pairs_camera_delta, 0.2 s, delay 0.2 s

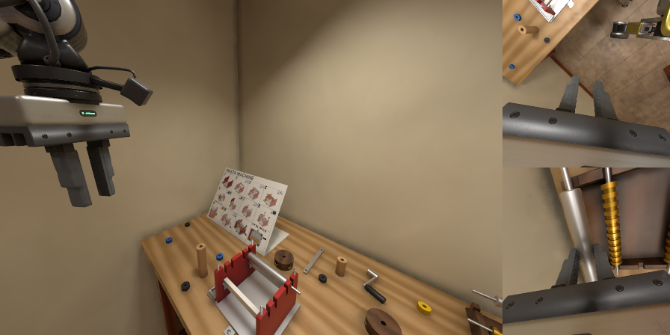R 662 339 374, 17 89 42, -67 42 -61, 24. L -223 35 238, 0 96 27, -15 27 -95, 24. Base. Head -2 15. Camera 1365, 0 -96 -26

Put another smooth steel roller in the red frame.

R: position x=-21 y=-7 z=+2 rotation rx=+0.5 ry=+0.1 rz=-0.5 grip=-24 | L: position x=+0 y=+0 z=+0 | base forward=+0 left=+0 turn_left=+0.0
